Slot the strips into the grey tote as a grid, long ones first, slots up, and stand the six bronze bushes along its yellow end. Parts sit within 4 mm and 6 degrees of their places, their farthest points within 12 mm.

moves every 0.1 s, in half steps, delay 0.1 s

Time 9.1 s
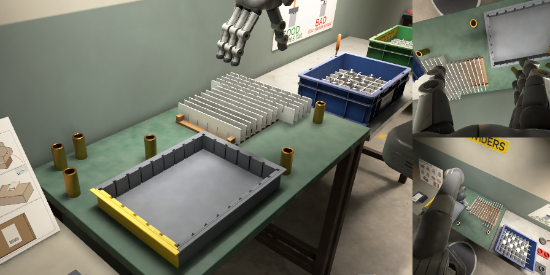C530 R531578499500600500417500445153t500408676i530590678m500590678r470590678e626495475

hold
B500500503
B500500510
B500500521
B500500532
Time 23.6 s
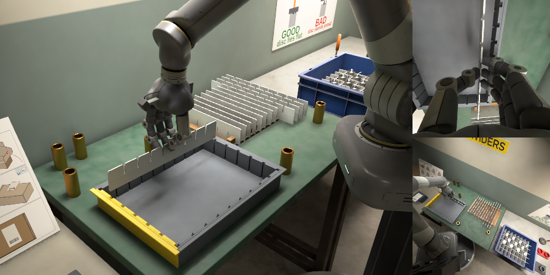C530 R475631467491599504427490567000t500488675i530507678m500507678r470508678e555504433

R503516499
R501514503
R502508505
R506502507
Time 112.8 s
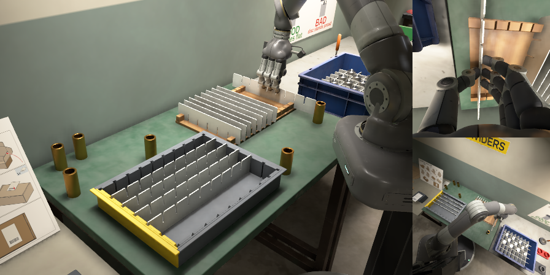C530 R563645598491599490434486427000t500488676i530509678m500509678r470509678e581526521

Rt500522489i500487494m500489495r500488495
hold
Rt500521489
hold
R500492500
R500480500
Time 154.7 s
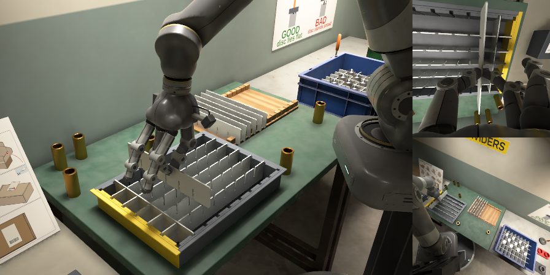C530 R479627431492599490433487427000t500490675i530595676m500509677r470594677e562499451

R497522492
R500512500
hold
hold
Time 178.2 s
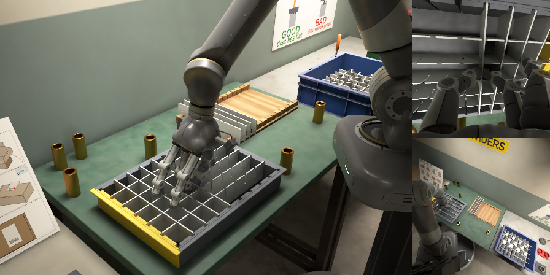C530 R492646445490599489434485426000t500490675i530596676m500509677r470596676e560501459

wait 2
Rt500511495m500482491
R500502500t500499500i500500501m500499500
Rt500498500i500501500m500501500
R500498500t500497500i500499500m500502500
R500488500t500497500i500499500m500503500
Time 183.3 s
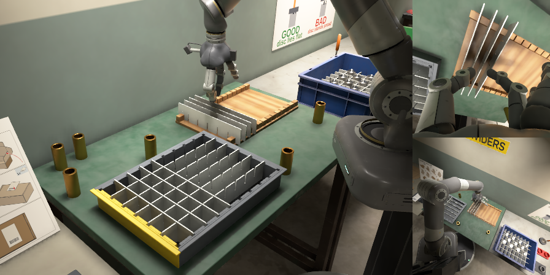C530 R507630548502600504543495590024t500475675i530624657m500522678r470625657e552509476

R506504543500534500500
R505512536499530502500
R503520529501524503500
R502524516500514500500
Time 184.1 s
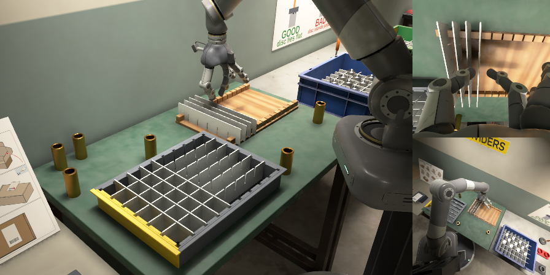C530 R509636558503600503567496574024t500475675i530624657m500522678r470625657e547515482

hold
R509514488t500503500m500496500
R515528478t500504500
R514532482m500496500
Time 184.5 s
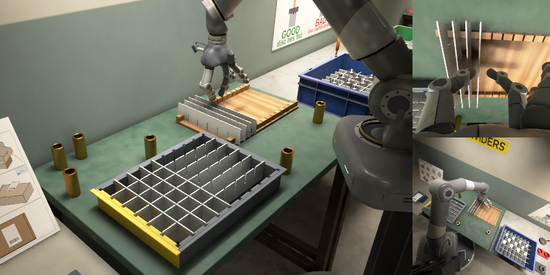C530 R510638556503600503567496574021t500476675i530624657m500521678r470625657e547515481

R510530491t500504500m500496500
R507526499t500504500m500496500
R504520500t500503501m500496500
Rt500503501m500495500
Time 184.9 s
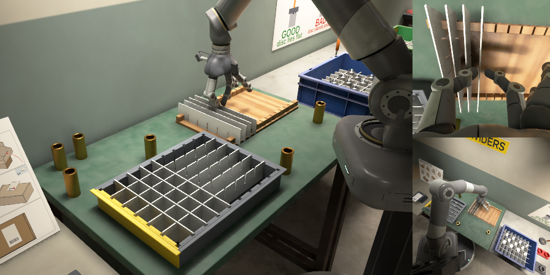C530 R512644555502600503567496574010t500483675i530624657m500516678r470625657e546516482

R497504497t500502501m500495500
Rt500503501m500495500
R497502497t500503501m500495500
Rt500503501m500495500
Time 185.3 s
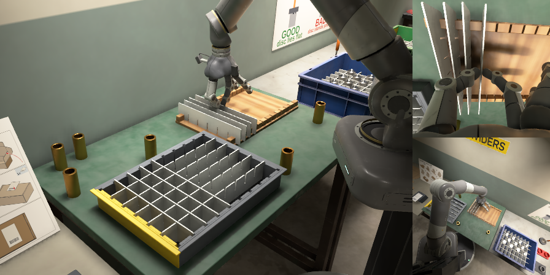C530 R512644555502600503567496574001t500487675i530624657m500511678r470625657e546516482

Rt500505497i500499502m500488494r500497502
Rt500513493i500496503m500475487r500493506
R500500500t500520488i500493506m500466479r500493506
R500488500i500492506m500468480r500492506
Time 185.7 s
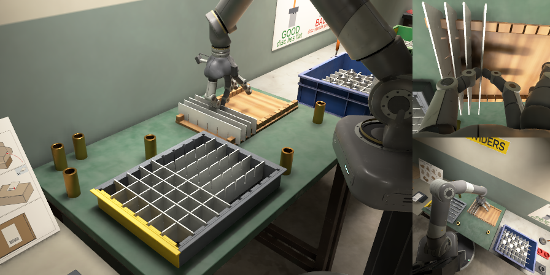C530 R512645554503600503567496574000t500489675i530622659m500509678r470620660e546516482

R500472500t500520489i500492506m500467480r500492506
R500450500t500520490i500492506r500492506
R499432497i500492505r500492505
R495426485i500492505r500492505
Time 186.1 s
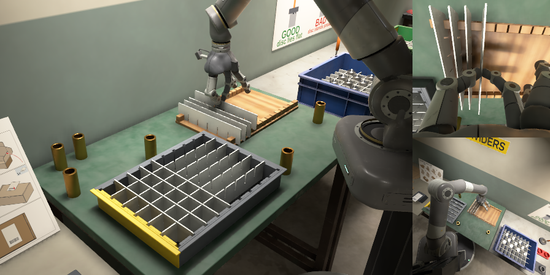C530 R512637554502600504567496574000t500490674i530612666m500509677r470611667e549512478

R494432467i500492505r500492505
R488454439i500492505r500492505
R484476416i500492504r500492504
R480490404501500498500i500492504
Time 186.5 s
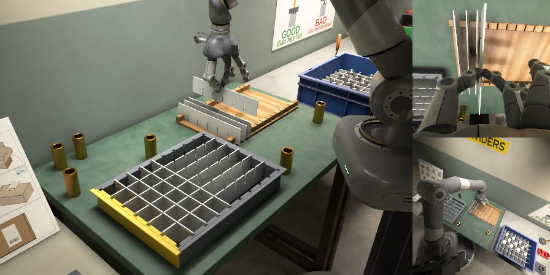C530 R510624545502600504567496574000t500490674i530603672m500509677r470602673e555505469

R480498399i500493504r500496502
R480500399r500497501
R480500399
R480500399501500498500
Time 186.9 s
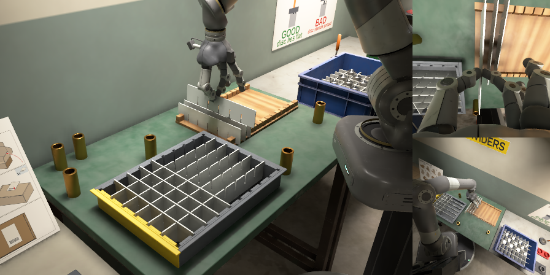C530 R505624523503600504567495574000t500490674i530595676m500509677r470596676e560500458

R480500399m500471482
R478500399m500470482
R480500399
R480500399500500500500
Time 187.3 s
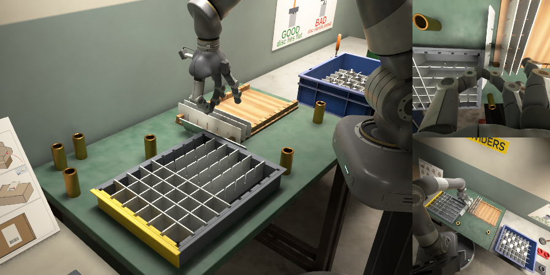C530 R500624500503600505567494574000t500491674i530595677m500507677r470595676e565498449

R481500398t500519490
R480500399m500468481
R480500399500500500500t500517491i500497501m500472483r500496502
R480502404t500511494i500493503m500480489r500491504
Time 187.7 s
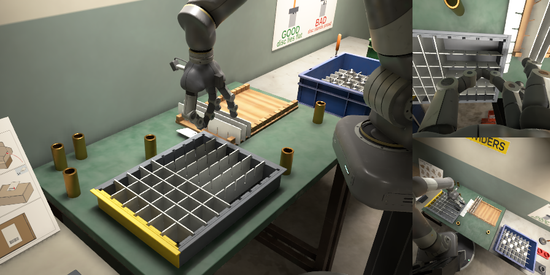C530 R496624478503600506567493574000t500491674i530595677m500507677r470595676e568497443

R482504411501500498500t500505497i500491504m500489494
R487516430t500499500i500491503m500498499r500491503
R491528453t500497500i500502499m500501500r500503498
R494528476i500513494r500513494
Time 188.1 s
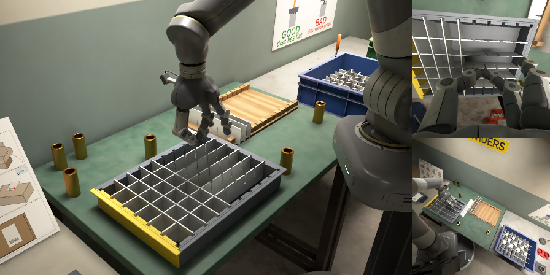C530 R492626460504600507567492574000t500489674i530585680m500508677r470585680e566498437

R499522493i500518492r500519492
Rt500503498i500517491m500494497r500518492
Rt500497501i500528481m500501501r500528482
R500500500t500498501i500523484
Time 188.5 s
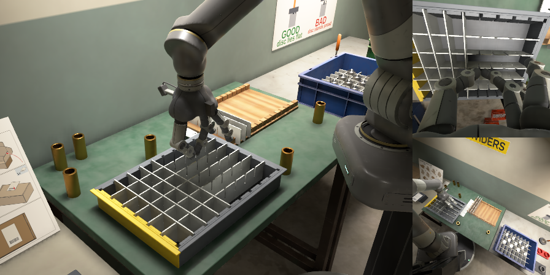C530 R492630458504600507567492574000t500487674i530604672m500508677r470605671e564499436

Rm500501502
Rt500493501m500510501
R500500504500494500500t500488501m500515500
R503500510500488500500m500513500
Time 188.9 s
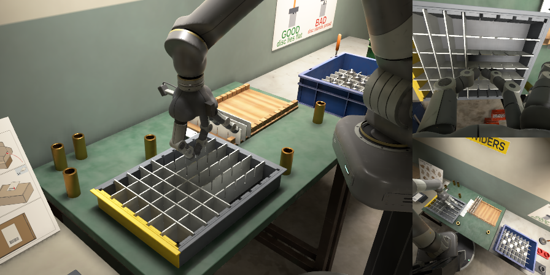C530 R492630458504600506567493574007t500483675i530624657m500513679r470624657e564499437

R505500519500482500500t500493500
R509500527500474500500m500502500
R510500530500466500500
R511498532500464500500
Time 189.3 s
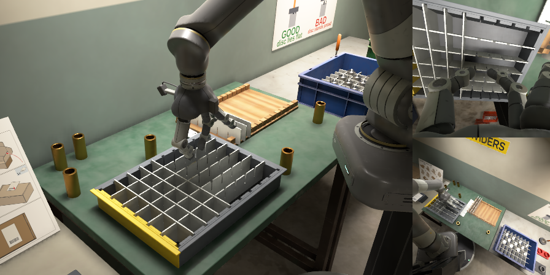C530 R493630463503600507553492584026t500474676i530625657m500523679r470624657e565498439

R510498534500464500500t500501500
R512500535501462498500
R512500535503462499500
R510500534502464501500
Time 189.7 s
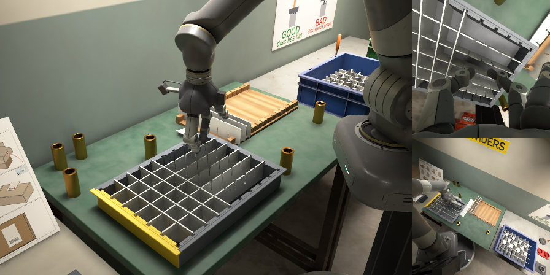C530 R496630471501600508527492596025t500475676i530625657m500523678r470624657e567497443

R510500534500464500500
R510500534500462500500
R510500534502462501500
R512500535502464501500
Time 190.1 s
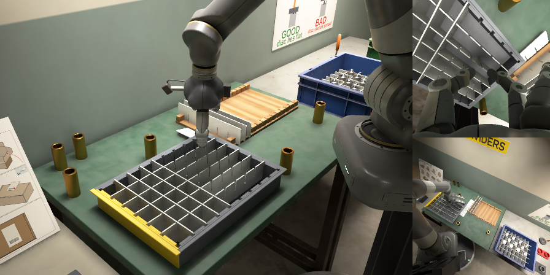C530 R498630478499600508498491600025t500475676i530625657m500523678r470625657e569496447

R512500535501464498500
R512500535501464498500
R510500534502462501500
R510500534502462501500
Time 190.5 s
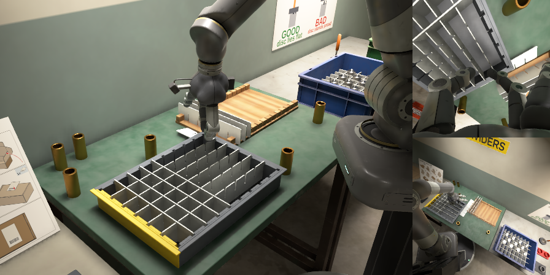C530 R500630486497600509470491595025t500475676i530625657m500523678r470625657e571495451

R512500535500464500500
R510500534500464500500
R512500535502464501500
R512500535502464501500
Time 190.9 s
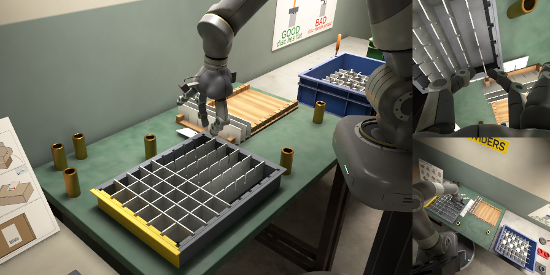C530 R503630493494599508444490582025t500475676i530625657m500523678r470625657e572495455

R510500534500462500500
R510500534500462500500
R512500535500464500500
R512500535501464503500
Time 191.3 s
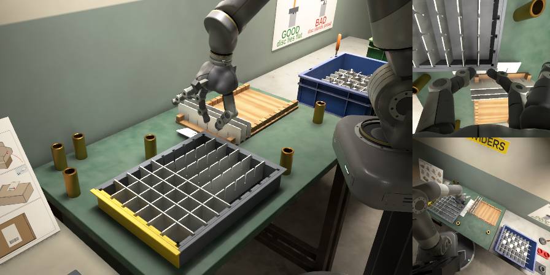C530 R505630501492599506423490563025t500475676i530625657m500523678r470625657e573495459

R510500534501462503500
R512500535500462500500
R510500534500464500500
R509500536500464500500
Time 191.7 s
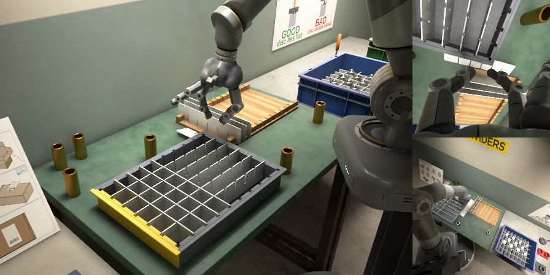C530 R507630508489599503408489538025t500475676i530625657m500523678r470625657e574495463

R511500537502462501500
R512500535502462501500
R512500535500464500500
R510500534499464502500
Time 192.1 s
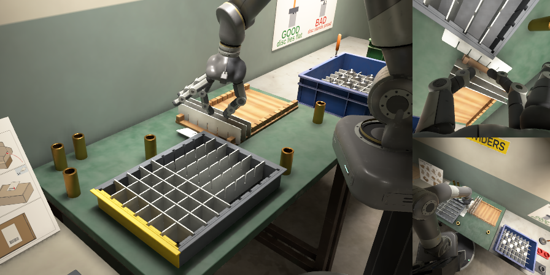C530 R510630516488599501401488511025t500475676i530625657m500523678r470625657e574496468

R509500536499462502500
R510500534500462500500
R510500534500464500500
R510500534499464502500
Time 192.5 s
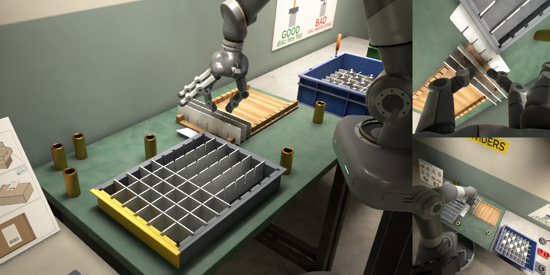C530 R512630524488599497402488482025t500475676i530625657m500523678r470625657e574498474

R511500537501462503500
R512502535500462500500
R509500536500464500500
R510500534500464500500
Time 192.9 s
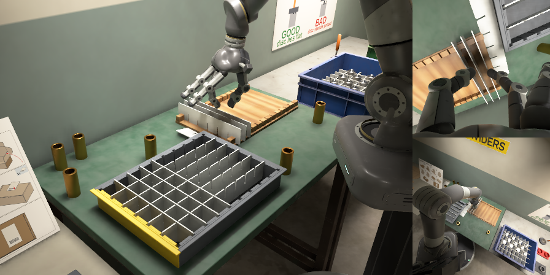C530 R514631531489599493412487455025t500475676i530625657m500523678r470625657e574500480

R510502534499464502500
R508504533499466502500
R509512527500470500500
R506520522500476500500
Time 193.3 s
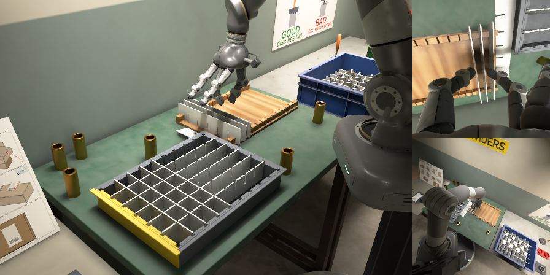C530 R517631539490599490427486433025t500475676i530625657m500523678r470625657e573502487

R504522512500486500500
R500520504
R500512500
hold
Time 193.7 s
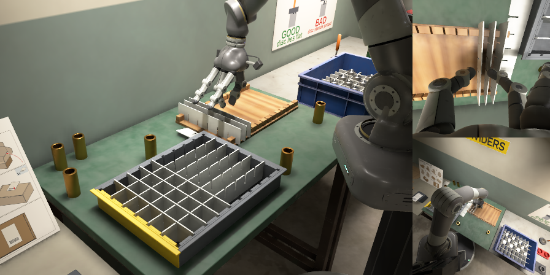C530 R517636541491599489433486427025t500475676i530625657m500523678r470625657e572505490

hold
R489512506t500503500m500495499
R478526511502498501500t500504500m500494499
R482534512m500494500
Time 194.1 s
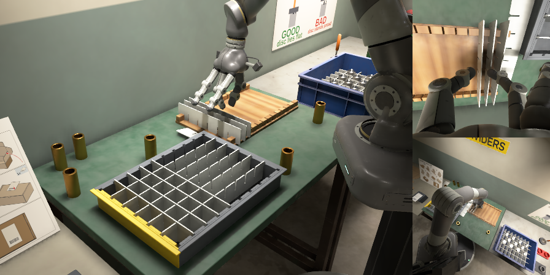C530 R516638542491599489433486427022t500476676i530625657m500521678r470625657e570507492

R492530510t500504500m500495500
R500524504t500504500m500496500
R501516503t500504500m500495500
R500510500t500504500m500495500
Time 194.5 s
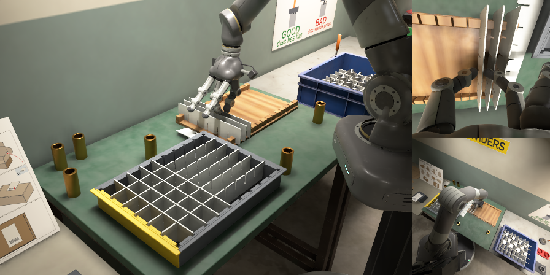C530 R514644544491599490434486426011t500481675i530625657m500515678r470625657e568509495

Rt500504500m500495500
R499500497t500504500m500495500
R497498497t500504500m500495500
Rt500504500
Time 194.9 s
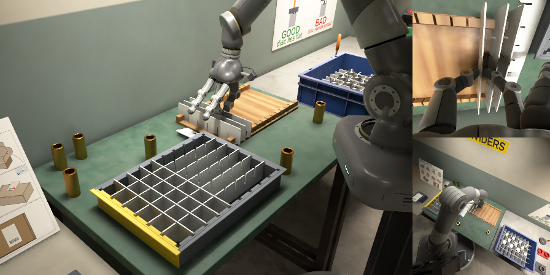C530 R514645544491599490434486426002t500485675i530625657m500510678r470625657e567509495

Rt500503499m500494497
Rt500511495i500496503m500481490r500497503
R500498500t500519490i500493506m500470482r500493506
R500488500t500521489i500493506m500467480r500491508
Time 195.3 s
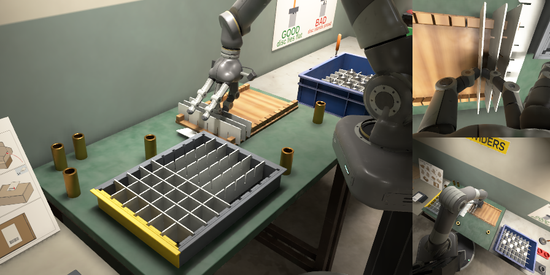C530 R514645543491599490434486426000t500487675i530622659m500507677r470623658e567509495

R500472500t500521489i500492506r500492506
R502448501i500492506r500492506
R500428496i500492506r500493505
R497426480i500492505
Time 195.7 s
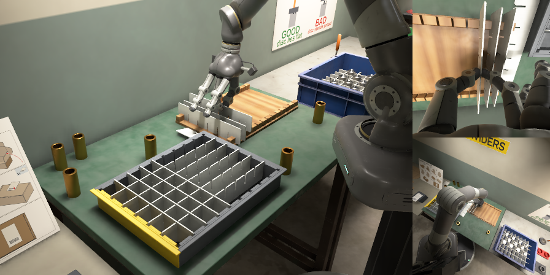C530 R514636543490599490434486426000t500488675i530613666m500507677r470610669e571505490

R493436458i500492505
R489458431498500499500i500493504r500501499
R485480408i500493504
R482494398
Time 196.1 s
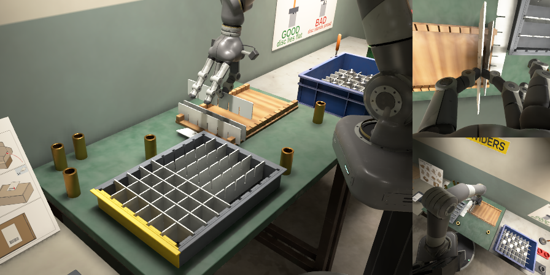C530 R512624532490599490434486426000t500488675i530604672m500507677r470605672e576499480

R481498396498500499500i500495503
R482500394
R484500395497500501500
R484500395
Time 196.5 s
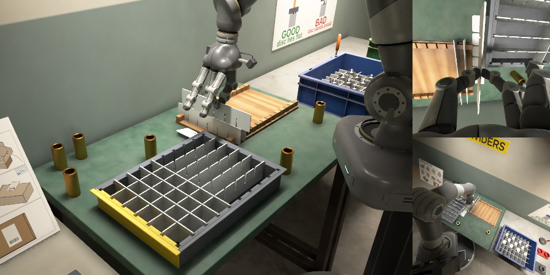C530 R508624509491599489434486427000t500488675i530599675m500507677r470603674e579495469

R483498396
R481500396
R482500394497500501500
R484500395
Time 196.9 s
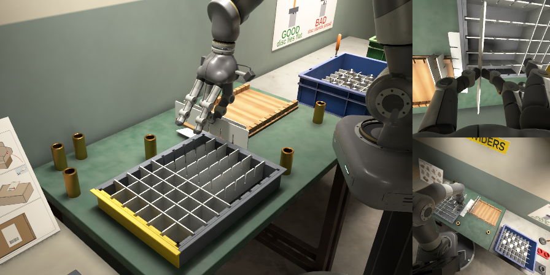C530 R504624486490599489434485427000t500488675i530598675m500507677r470603674e581493462

R483498396
R482500400
R486504406497500501500
R489516425
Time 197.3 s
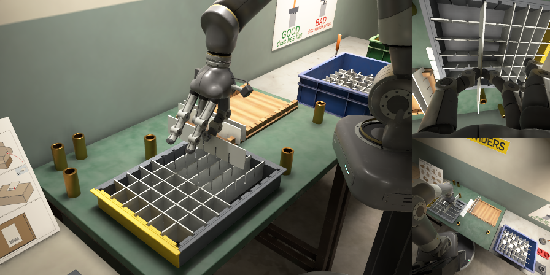C530 R500624463490599488434484427000t500488675i530598675m500507677r470603674e581492456

R492526449
R493528474
R497522490
R501510498
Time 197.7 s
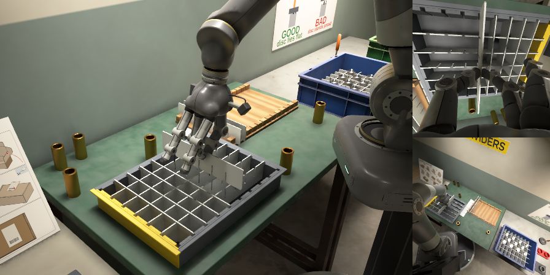C530 R498629453490599488434484427000t500488675i530598675m500507677r470603674e577493456

hold
hold
R498504499503500497500
R497510497506500496500
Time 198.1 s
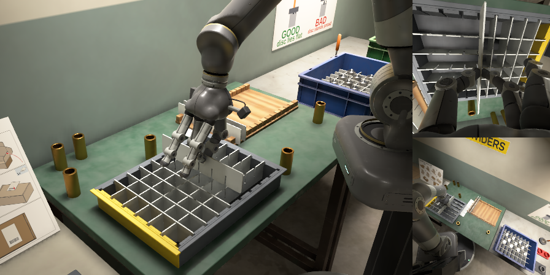C530 R498630453489599488434484427000t500488675i530598675m500507677r470603674e576494457

R497516497503498497500
R500520500
R502524501
R500526500
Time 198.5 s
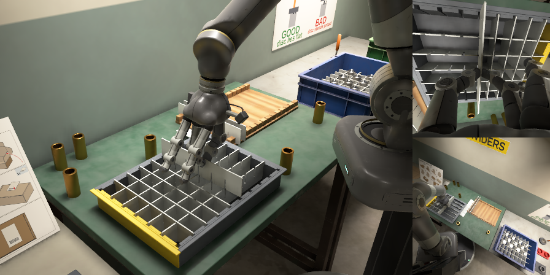C530 R498634453492599490434487426000t500488675i530598675m500507677r470603674e572495457

R500526500
R500524500
R502522501
R501520498
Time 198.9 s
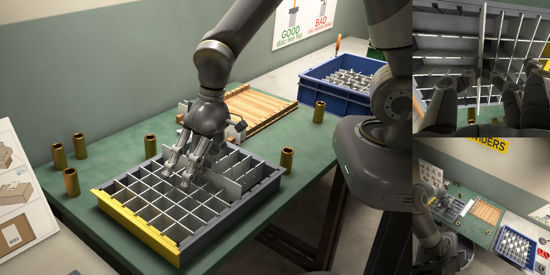C530 R498640453492599490434487426000t500488675i530598675m500507677r470603674e568497458

R501522498
R500522500
R502518501
R500516500502500501500
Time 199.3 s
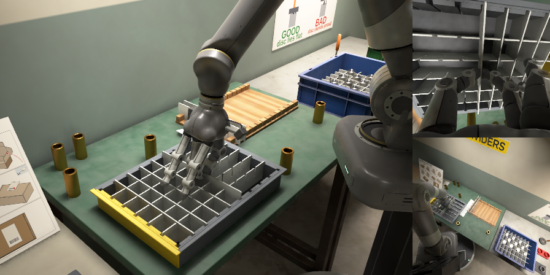C530 R498644453492599490434487426000t500488675i530598675m500507677r470603674e565498459

R500514500
R500512500501500503500
hold
hold
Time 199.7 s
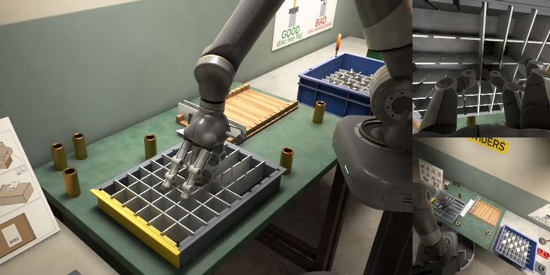C530 R498646453490599490434486426000t500488674i530599675m500507677r470603674e564499460

R500506500
hold
Rt500516493i500499500m500475487r500504498
R500504500t500505498i500499500m500491496r500502499
Rt500499500i500500501m500501500r500499500
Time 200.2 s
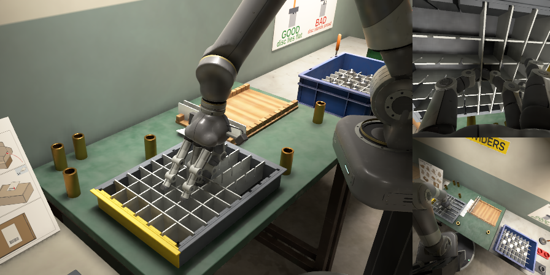C530 R498646453490599490434486426000t500488675i530599675m500507677r470604673e564499460

R500502500t500498500m500502500r500498501
R500500500t500497500i500499500m500502500
R500488500t500496500i500499500m500503500
R500474500t500487501i500510493m500513500r500511493
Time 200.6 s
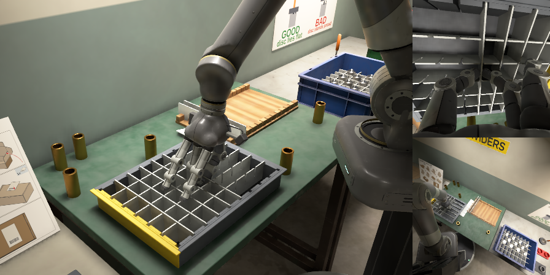C530 R498646452490599490434486426002t500485675i530599676m500510678r470603673e565498459

R502452505t500489501i500521486r500514491
R503436514t500494501i500519488r500515489
R506440543t500498500i500519486m500504500r500511491
R512458572r500509492
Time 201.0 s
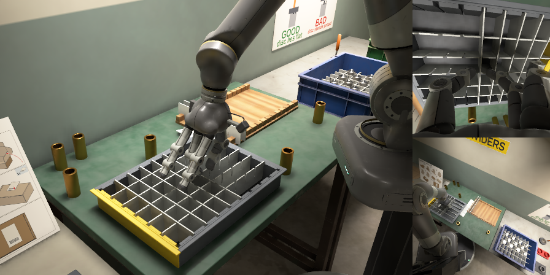C530 R499635455490599491434486426024t500476676i530613667m500522678r470615665e575494458

R515478592i500509493r500509492
R516492599498502499500r500508493
R518498602i500504496r500508493
R518500602r500505496
